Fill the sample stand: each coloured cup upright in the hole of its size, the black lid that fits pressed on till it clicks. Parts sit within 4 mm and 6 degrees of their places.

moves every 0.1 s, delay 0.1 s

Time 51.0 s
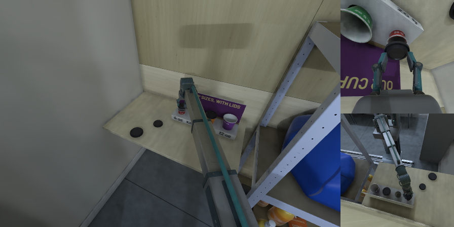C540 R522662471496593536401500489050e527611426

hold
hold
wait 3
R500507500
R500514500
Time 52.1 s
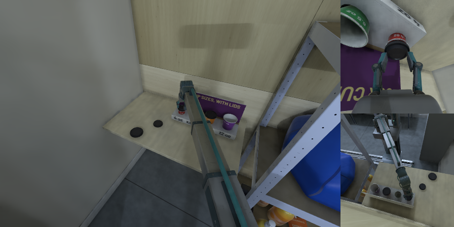C540 R522668472496593536401500489050e527615427

R500509500
R500509500
R500509500
R500509500
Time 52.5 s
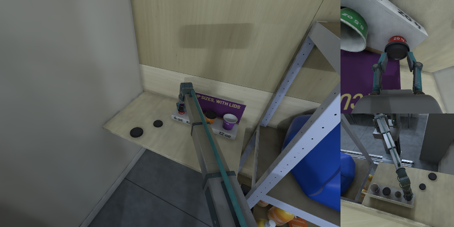C540 R522670472496593536401500489050e527618427

R500510500
R500509500499500499500
hold
R500509501
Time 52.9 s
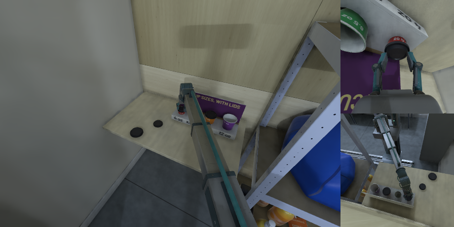C540 R522671473496593537401500489050e527619427

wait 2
R500504501
R500501501499500500524
R500500501
hold
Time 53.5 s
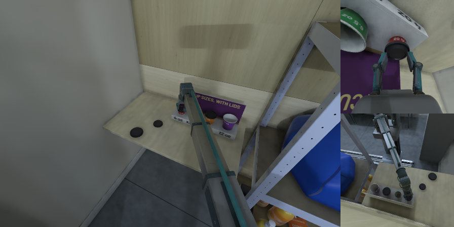C540 R522671473496593536401500489050e526619427

hold
hold
hold
hold
hold
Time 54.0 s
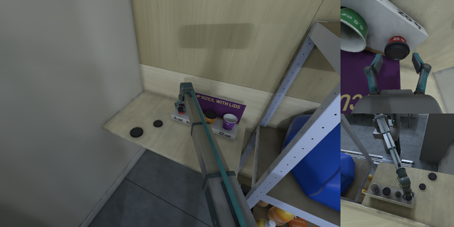C540 R522671472496593536401500489074e527618427

R500492499
R497485498500500500508
R485480492501499500500
R472480484501497500500
R458488477501495500500
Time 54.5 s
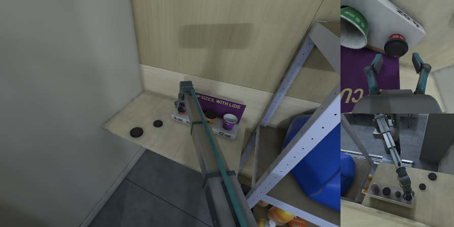C540 R520667472496593536401500489075e525615426

R449498472501493500500
R445507470501492500500
R443512469501492500500
R443515469501492500500
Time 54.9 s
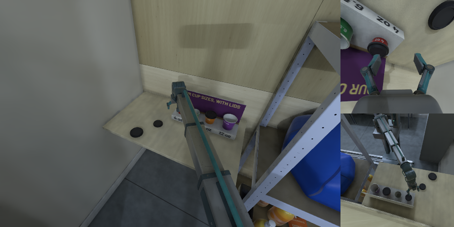C540 R506665464494593537402500482082e514614418

R444517470502492501500
R448519472502492501500
R454521474501493501500
R464521480
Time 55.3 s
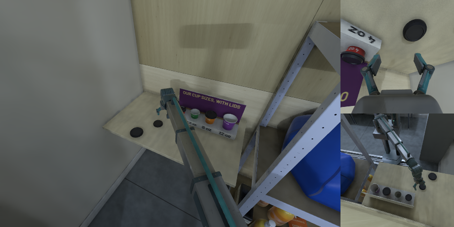C540 R488670454490592538403500474082e500619408

R474518486500497500500
R486511492500498500500
hold
R498502499
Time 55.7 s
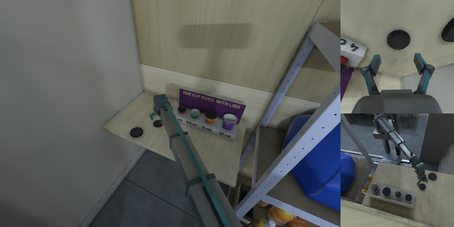C540 R478676449488592538405500470082e492624403

R499501500
hold
hold
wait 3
R500508502
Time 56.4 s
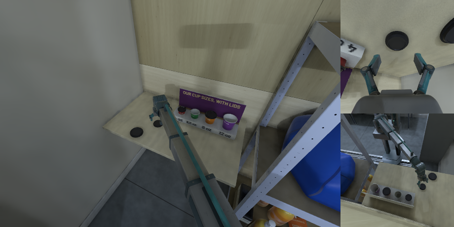C540 R477677448488592538405500469082e492624403

R499516503
R499523505
R498525505
R499523504
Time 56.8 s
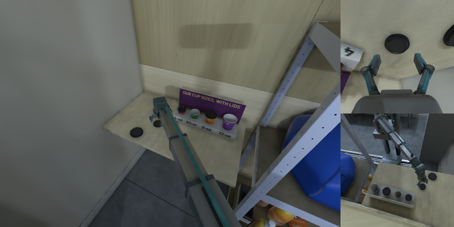C540 R477682449488592538405500469082e492628404

R499519503
R499513502
hold
hold
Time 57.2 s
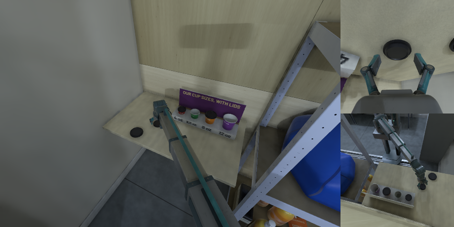C540 R477687450488592538405500469082e491634405

hold
hold
R500500500500500500465
hold
hold
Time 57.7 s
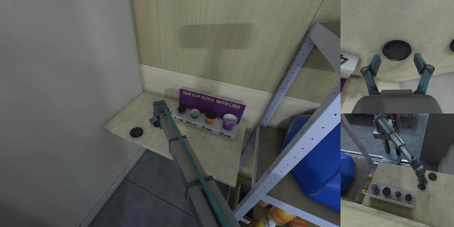C540 R477688450488592538405500469079e491634405

hold
hold
hold
hold
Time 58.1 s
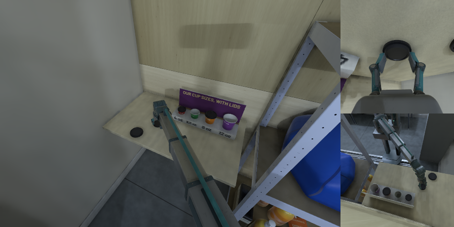C540 R477688450488592538405500469058e491634405

hold
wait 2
R500492500
R502483501
R510470502
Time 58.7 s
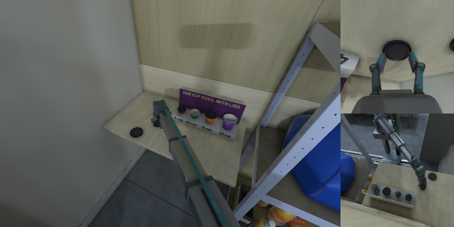C540 R477687450488592538405500469058e491634405

R521461503500501500500
R536459505500504500500
R548462507500507500500
R557468508500508500500
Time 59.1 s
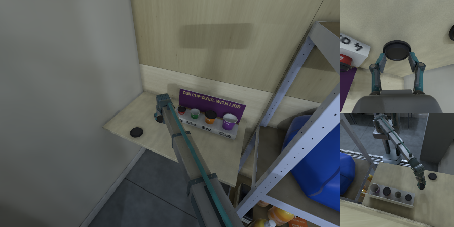C540 R484675451489592538404500471058e496624406

R561473509500508500500
R563476509500508500500
R564477509500508500500
R564477509500508500500
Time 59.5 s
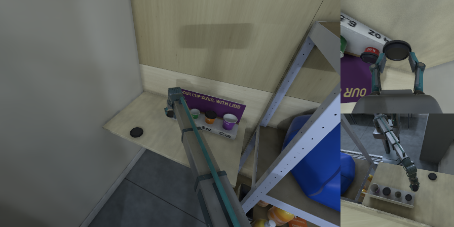C540 R503666454492592539402500480058e511616408

R565478509500508500500
R565480509500509499500
R565482509500509499500
R563489509500509499500
